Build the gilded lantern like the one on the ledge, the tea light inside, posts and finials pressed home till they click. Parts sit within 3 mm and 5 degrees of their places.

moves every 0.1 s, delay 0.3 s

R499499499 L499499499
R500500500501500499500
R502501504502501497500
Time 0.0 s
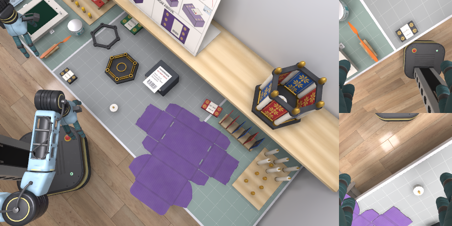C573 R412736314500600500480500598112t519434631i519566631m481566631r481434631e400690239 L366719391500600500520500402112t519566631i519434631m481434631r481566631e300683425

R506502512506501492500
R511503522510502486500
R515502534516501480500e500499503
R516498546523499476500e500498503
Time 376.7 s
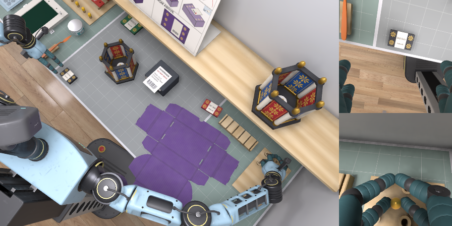C573 R610771280540575553579500439000t519493630i519506630m481514631r481487631e518710224 L372740380500600500584500446112t519566631i519434631m481434631r481566631e301704357

R441481539
R440482539
R440483539
R440483539
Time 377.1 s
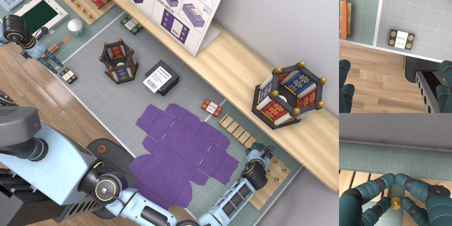C573 R592765292541574553579500439000t519493630i519506630m481514631r481487631e513710214 L372740380500600500584500446112t519566631i519434631m481434631r481566631e301704357

R441484539
R441485539
R441485539
R440485539
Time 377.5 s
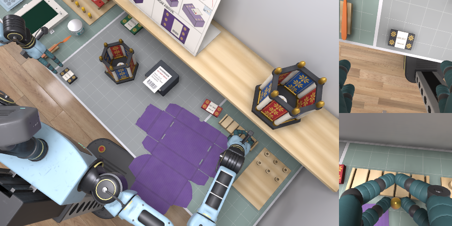C573 R573760305541574553579499439000t519493630i519506630m481514631r481487631e511709211 L372740380500600500584500446112t519566631i519434631m481434631r481566631e301704357

R441485539
R441485539
R441485538
R441485538
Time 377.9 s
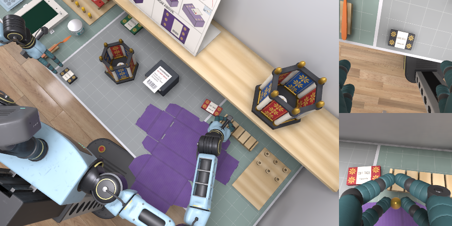C573 R554755318541574553579500439000t519493630i519506630m481514631r481487631e513708215 L372740380500600500584500446112t519566631i519434631m481434631r481566631e301704357

R441485538e518490543 Le500500499
R441485538
R442484538
R442485538500500500500
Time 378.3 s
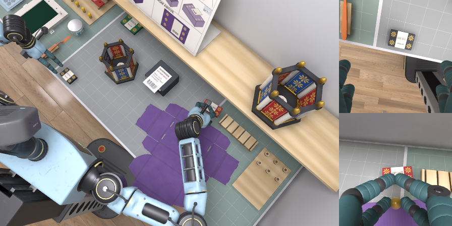C573 R537751329541574553579500439000t519493630i519506630m481514631r481487631e517708222 L372740380500600500584500446112t519566631i519434631m481434631r481566631e301704357

R441485538
R441485538e502483568
R441485538e496482569
R441485538e490481569
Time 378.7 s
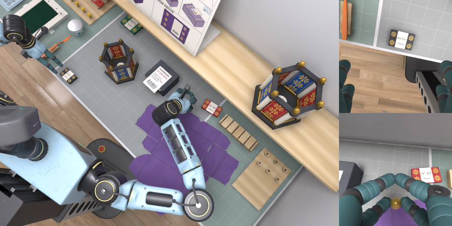C573 R518746342541574553579500439000t519493630i519506630m481514631r481487631e522703239 L372740380500600500584500446112t519566631i519434631m481434631r481566631e301703357

R441486538
R441486538
R441487538
R441488538
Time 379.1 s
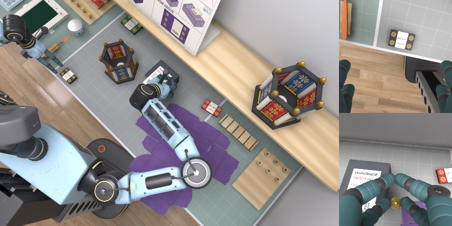C573 R499741355541574553579500439000t519493630i519506630m481514631r481487631e522698262 L372741380500600500584500446112t519566631i519434631m481434631r481566631e301703357

R440489538
R441492537
R443498536
R448505533
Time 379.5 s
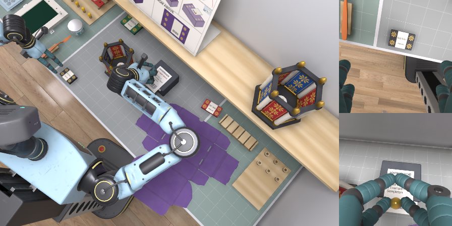C573 R477737370541575552579499439000t519493630i519506630m481514631r481487631e510693289 L372741380500600500584500446112t519566631i519434631m481434631r481566631e301703357

R461513524
R476517515
R489514506
hold
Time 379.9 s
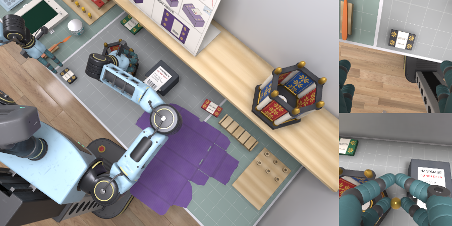C573 R461737380541575552579499439000t519493630i519506630m481514631r481487631e499692301 L371741380500600500584500446112t519566631i519434631m481434631r481566631e301703357

hold
hold
hold
hold
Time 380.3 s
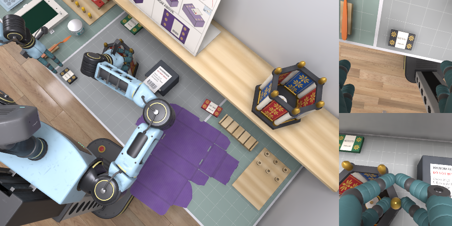C573 R457741383541574553579500439000t519493630i519506630m481514631r481487631e494694306 L372741380500600500584500446112t519566631i519434631m481434631r481566631e301703357

hold
R502500498
hold
R502500498
R501499498
hold
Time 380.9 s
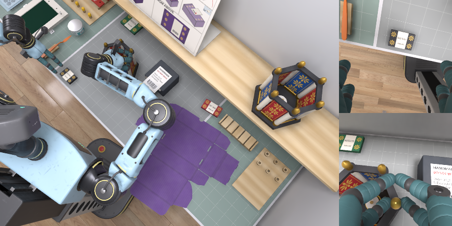C573 R457741383541574553579500439000t519493630i519506630m481514631r481487631e494695306 L372741380500600500584500446112t519566631i519434631m481434631r481566631e301703357

hold
R500502498
R500505498
R500507499
R501507499
R501507499
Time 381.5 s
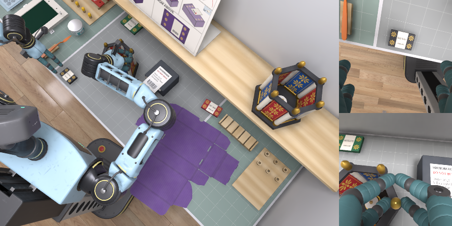C573 R457742383541574553579500439000t519493630i519506630m481514631r481487631e494695306 L372741380500600500584500446112t519566631i519434631m481434631r481566631e301703357

R501507498
R500506498
R500505498
hold
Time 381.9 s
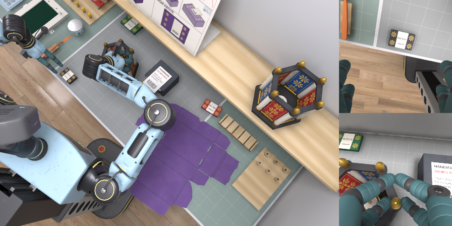C573 R457745383541574553579500439000t519493630i519506630m481514631r481487631e495696306 L372741380500600500584500446112t519566631i519434631m481434631r481566631e301703357

hold
hold
hold
R501499499t500498500i500501500m500496499r500504499
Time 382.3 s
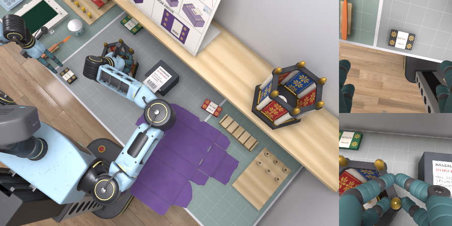C573 R457746383541574553579500439000t519493630i519506630m481514631r481487631e495697306 L371741380500600500584500446112t519566631i519434631m481434631r481566631e301703357

R501496498t500493500i500507500m500501499r500499499
R501494498t500489501i500512501m500504500r500495500
R500489498m500505500
R500486498r500496499
R500488498t500498500m500502500r500498500
hold
